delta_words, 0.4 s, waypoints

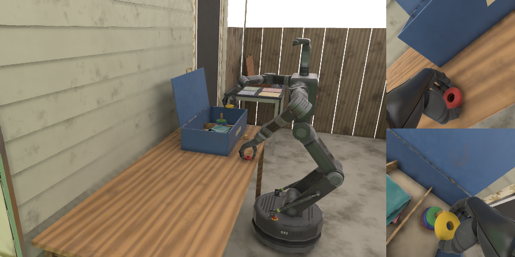R 302 589 2387, 4 100 -1, -94 4 35, 66, tips 15 8 125, 20 88 126, 4 90 126, -13 84 122, -28 85 109. L 359 776 1779, 0 100 0, 94 0 -35, 45, tips 15 -18 124, 21 -77 125, 4 -78 125, -13 -71 121, -28 -74 109. Base. Camera 1572, 0 31 95, 100 -1 0

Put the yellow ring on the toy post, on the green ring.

R left 54 down 31 away 12 tipleft 2 close 15t501515499i499491500m501493500r500500500 L right 0 close 15t501488498i500507499m500505499r500500500l500500500 B500500500
